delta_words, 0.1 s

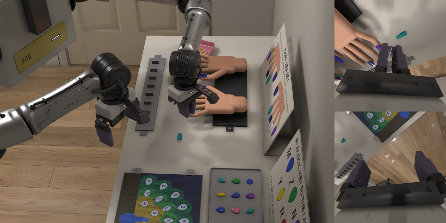R -178 957 1003, 0 100 0, -58 0 -81, 94. L -11 1136 1254, 1 100 0, -75 0 -66, 13. Base. Camera 1232, -4 67 74, 100 6 0

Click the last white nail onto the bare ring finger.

R right 0 L left 6 up 2 away 19 ccw 20 close 13 B500500500
